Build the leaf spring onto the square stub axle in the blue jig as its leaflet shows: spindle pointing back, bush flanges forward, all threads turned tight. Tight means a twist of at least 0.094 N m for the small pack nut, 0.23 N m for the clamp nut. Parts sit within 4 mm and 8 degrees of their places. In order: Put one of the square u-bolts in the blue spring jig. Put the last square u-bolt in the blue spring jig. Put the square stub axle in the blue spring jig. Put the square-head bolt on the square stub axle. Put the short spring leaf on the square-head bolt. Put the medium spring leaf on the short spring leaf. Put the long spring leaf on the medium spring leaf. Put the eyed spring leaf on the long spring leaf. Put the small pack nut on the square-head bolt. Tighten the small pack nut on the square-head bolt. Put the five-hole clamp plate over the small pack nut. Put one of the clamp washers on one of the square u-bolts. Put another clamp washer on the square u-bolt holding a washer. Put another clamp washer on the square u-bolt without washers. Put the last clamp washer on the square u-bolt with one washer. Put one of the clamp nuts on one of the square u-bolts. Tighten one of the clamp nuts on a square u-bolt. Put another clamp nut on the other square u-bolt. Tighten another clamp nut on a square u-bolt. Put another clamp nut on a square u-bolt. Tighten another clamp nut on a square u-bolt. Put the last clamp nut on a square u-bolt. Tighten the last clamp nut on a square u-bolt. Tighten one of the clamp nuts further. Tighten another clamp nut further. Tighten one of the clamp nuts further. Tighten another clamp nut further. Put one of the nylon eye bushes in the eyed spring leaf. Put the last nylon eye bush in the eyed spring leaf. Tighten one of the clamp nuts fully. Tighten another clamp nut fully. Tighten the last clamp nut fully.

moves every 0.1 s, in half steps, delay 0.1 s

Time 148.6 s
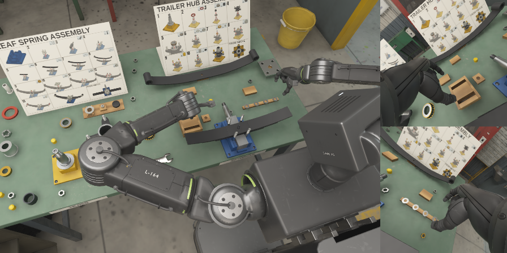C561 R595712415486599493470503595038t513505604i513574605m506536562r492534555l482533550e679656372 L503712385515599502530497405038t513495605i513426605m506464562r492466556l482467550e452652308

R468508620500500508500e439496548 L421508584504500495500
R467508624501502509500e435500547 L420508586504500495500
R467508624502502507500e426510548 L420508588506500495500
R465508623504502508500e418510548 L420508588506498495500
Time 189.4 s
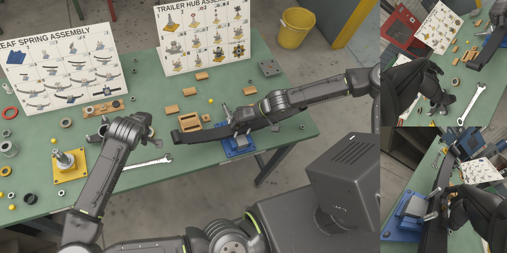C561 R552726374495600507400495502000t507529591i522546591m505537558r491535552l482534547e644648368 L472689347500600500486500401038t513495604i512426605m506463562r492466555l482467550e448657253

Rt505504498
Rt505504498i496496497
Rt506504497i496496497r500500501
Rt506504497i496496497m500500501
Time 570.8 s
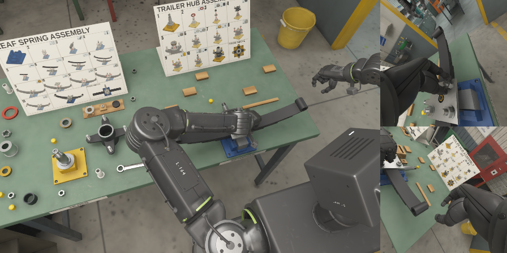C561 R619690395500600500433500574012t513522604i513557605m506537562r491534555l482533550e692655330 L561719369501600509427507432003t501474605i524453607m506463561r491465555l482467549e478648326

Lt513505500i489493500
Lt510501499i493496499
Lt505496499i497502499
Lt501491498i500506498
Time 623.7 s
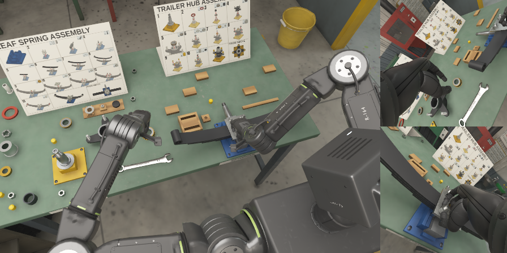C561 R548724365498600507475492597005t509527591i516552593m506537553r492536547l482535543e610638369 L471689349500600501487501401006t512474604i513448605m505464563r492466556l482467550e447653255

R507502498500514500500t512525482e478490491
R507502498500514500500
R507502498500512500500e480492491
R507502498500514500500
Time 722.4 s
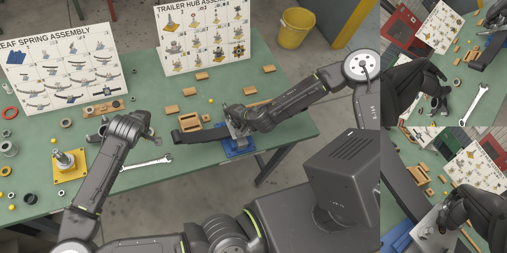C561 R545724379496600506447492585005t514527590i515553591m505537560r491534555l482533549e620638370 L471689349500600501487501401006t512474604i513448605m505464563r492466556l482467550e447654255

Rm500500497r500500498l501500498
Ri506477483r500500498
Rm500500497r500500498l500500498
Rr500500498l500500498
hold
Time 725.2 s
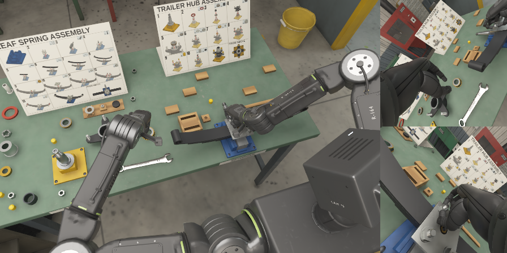C561 R544724378496600506456492589005t513528590i515553592m505538553r492535547l482535543e618639370 L471689349500600501487501401006t512474604i513448605m505464563r492466556l482467550e447654255

R501502498502534501500
R503502499500534500500
R503502499500534500500
R503502499500528500500
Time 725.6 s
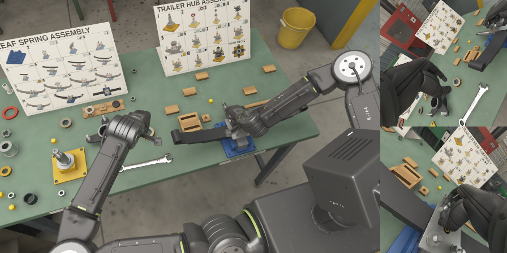C561 R544724378497600507474492596005t510528590i515553592m505538553r492535547l482535543e613640370 L471689349500600501487501401006t512474604i513448605m505464563r492466556l482467550e447654255

R503502499500522500500
R504502499500516500500t510524483r499501500
R504502499500514500500e484502497
R504502499500514500500
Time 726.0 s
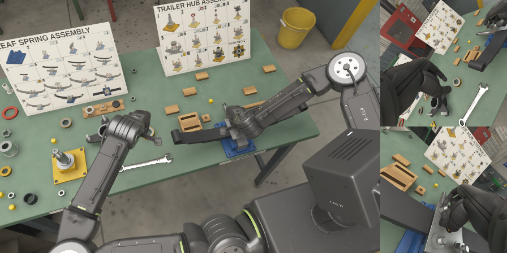C561 R544724378498600507486492599005t508528590i515553592m505538553r492535547l482535543e610641369 L471689349500600501487501401006t512474604i513448605m505464563r492466556l482467550e447654255

R504502499500514500500
R504502499500514500500
R506502500502514501500t512524483e481496494
R506502500502514501500
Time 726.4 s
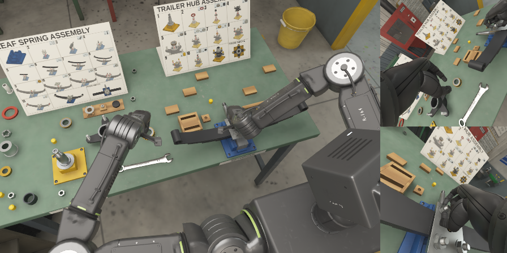C561 R544724378499600507493493599005t507528590i515553592m505538553r491536547l482535543e608641369 L471689349500600501487501401006t512474604i513448605m505464563r492466556l482467550e447654255

R506502500501514498500e476488490
R506502500500514500500
R507502498500516500500t514524482e480490491
R507502498500516500500
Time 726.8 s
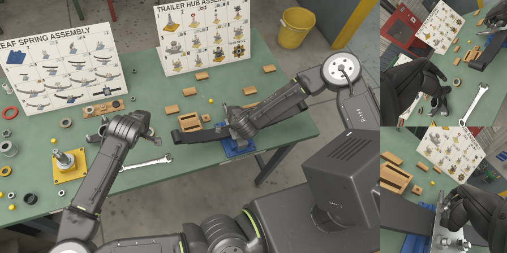C561 R544724378499600508499492600005t507528590i516553592m505538553r491536547l482535543e605639368 L471689349500600501487501401006t512474604i513448605m505464563r492466556l482467550e447654255

R507502498500514500500e480492491
R509502499500514500500
R511502497500514500500t499519488i505477483e482494492
R511498487500514500500t497504504i505479485e480494491
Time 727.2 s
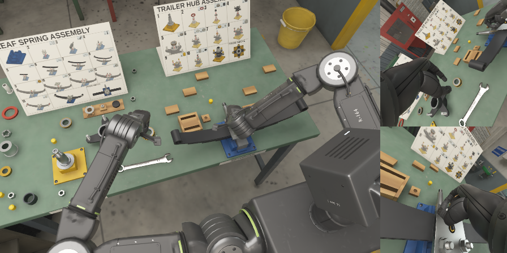C561 R543724380500600508506492600000t521546577i516547589m505538553r491536547l482535543e603638367 L471690350500600500487500401006t512474604i513448605m505464563r492466556l482467550e447654255

R510498482502512501500t497500509i504481487e480494491
Rt498501507i505480485
R509502484500504500500t498503502i505478482
hold
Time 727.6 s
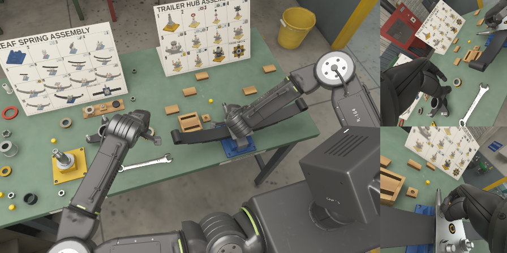C561 R543724380500600508513492599000t521552578i516544590m505538553r491536547l482535543e600636366 L471690349500600500487500401006t512474604i513448605m505464563r492466556l482467550e447654254

hold
hold
R516504476501500498500t499502500e491496495
R520504471t497494505i503485488m500499502r500500501l500500501e488492492
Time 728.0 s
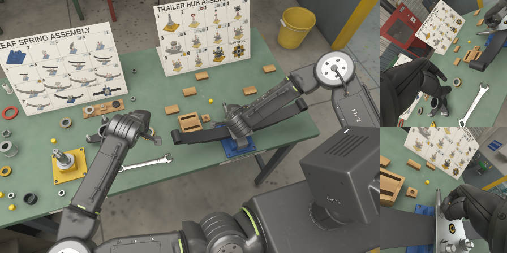C561 R543724380500600508514492599000t521553578i516544591m505538553r491536547l482535543e600636365 L471690349500600500487500401006t512474604i513448605m505464563r492466556l482467550e447654254

R522506469t494480510i500500497m500500505r501497503l501498503e488490492
R522506471t493472512i498512500m500499508r501498507l501498506e492500498
R520506475501500498500t493470511i498512500m500500506e490500497
R519506487501498498500t493472508i498507499m500500504e489496494
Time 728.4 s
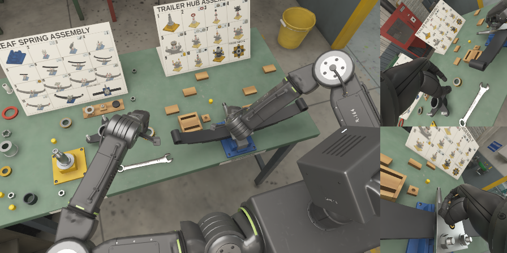C561 R544723378501600508513492599000t518543583i516553593m505538557r492534550l482533546e599633364 L470690349500600500487500401006t512474604i513448605m505464563r492466556l482467550e447654254

Rt494475506i499501498m500499503
Rt498490502m500499502r500500502l500500501
Rt499497500i500498499
Rt499501499i500498500
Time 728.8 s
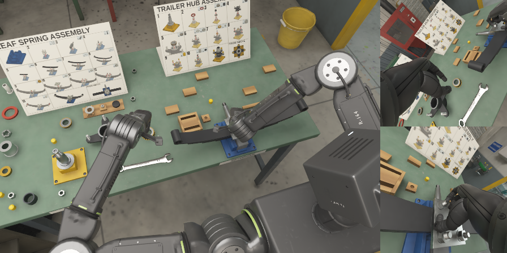C561 R546724377502600508512492599018t514517590i514560591m505537562r492534555l482533549e598633363 L472689349500600500487500401006t512474604i513448605m505464563r492466556l482467550e447654255

Rt500502500
Ri500498501
Rt500502501i500497501
Rt500502500i500497500
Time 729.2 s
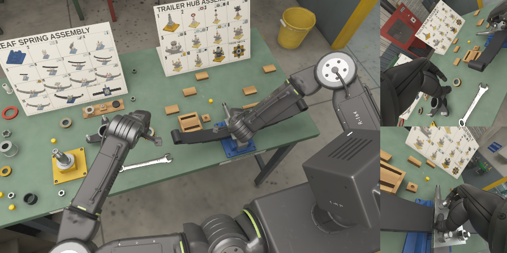C561 R546724377502600508512492599016t514519590i514559592m505536562r492534556l482533550e598633363 L471689349500600501487501401006t512474604i513448605m505464563r492466556l482467550e447654255

hold
Ri500497500
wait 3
Ri501497499
hold
hold
R501500498499486502500i500497499
R501500498499470502500
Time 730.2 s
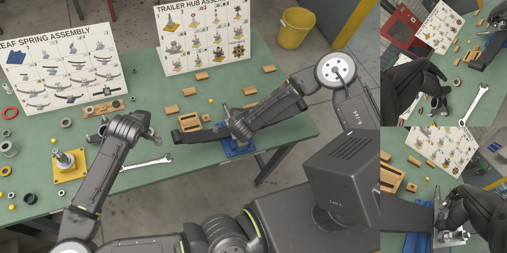C561 R546724377502600508512492599014t514521590i514558592m505536562r492534556l482533550e598633363 L471689349500600501487501401006t512474604i513448605m505464563r492466556l482467550e447654255

R500500500499458502500e536502513
R498498499500456500500e545510518
R497498501498454499500t500500501e554522523
R498498499500454500500e561530526
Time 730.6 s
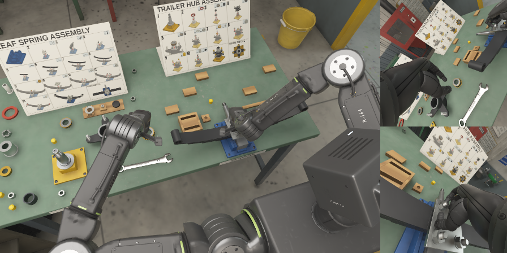C561 R546724377499600508489492599013t514522590i514558592m505536562r492534556l482533550e603633365 L471689349500600501487501401006t512474604i513448605m505464563r492466556l482467550e447654255

R498498499499454502500i501496499e562532524
R499498502499454502500e561528519
R497498501499454502500
R497498501500458500500i500497499
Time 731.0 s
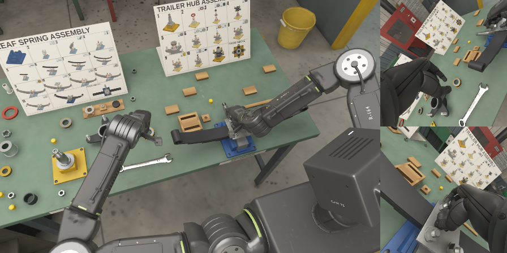C561 R545724378497600507465493593012t514522591i514557592m505536562r492534556l482533550e614637369 L472689349500600501487501401006t512474604i513448605m505464563r492466556l482467550e447654254

R497500501500470500500m500501502
Ri500499500
hold
hold
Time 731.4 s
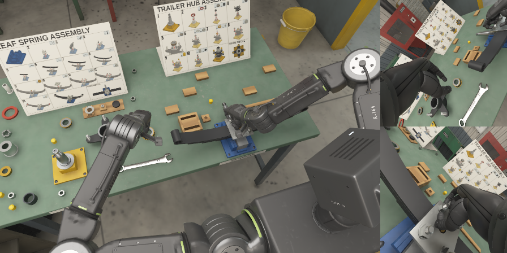C561 R545724378496600506447493585012t514521591i514556591m505536561r492534556l482533550e619638370 L472689349500600501487501401006t512474604i513448605m505464563r492466556l482467550e447654255

Ri500501500m499501503
Rt500503500i500497500
Rt500505499i500495500m500501502
hold
Rt500504500i500501500
hold
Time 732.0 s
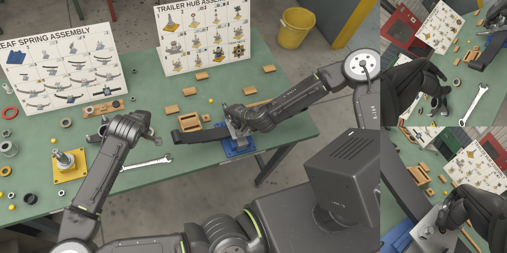C561 R545724379496600506447493585008t514524591i514554592m505536561r492534556l482533550e620638370 L471689349500600501487501401006t512474604i513448605m505464563r492466556l482467550e447654255

R499502496
Rt500502500
Rt501502498i501494498m500500501r500500499
Rt502513492i503484492m500500499r500500498l500500498
Rt503521486i505478485m500500498r500500497
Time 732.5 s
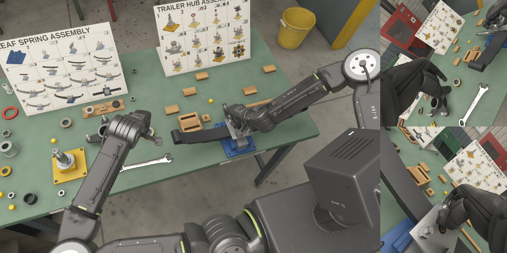C561 R545724379496600506447493585005t515528590i515554592m505537561r492534555l482533550e620638370 L472689349500600501487501401006t512474604i513448605m505464563r492466556l482467550e447654255

Rt503523484i505478484m500500498l501500498
R499500496t503524484i505477484m500500497r500500498l501501498
Rt504524484r500500498
Rm500500497r500500498l500500498
Rt504523483i506476482r500500498l500500498
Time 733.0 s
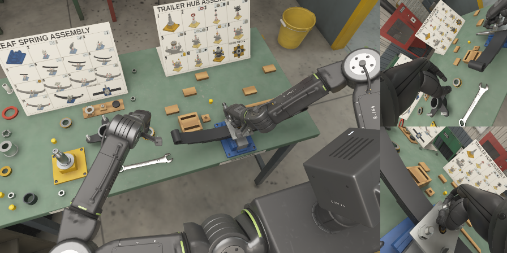C561 R545724378496600506447493585004t514528590i515553592m505537557r492534552l483534547e620638370 L472689349500600501487501401006t512474604i513448605m505464563r492466556l482467550e447654255

hold
Rm500500498r499500498l500500498
hold
Rm500500498r500500498l500501498
hold
hold
Rm500501499r500501499
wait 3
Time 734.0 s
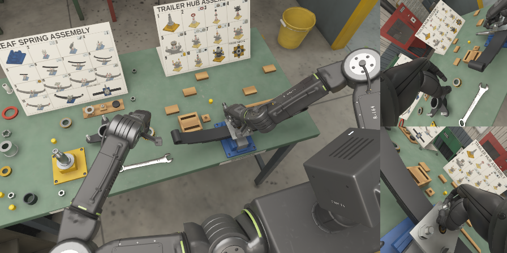C561 R545724378496600506447493585005t514528590i515554592m505538553r492535547l482535543e619638370 L471689349500600501487501401006t512474604i513448605m505464563r492466556l482467550e447654255

hold
Rr499501499l500501500
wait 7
R499502497502512501500
R497502497502522501500
R496502499502530501500
R498502499500532500500
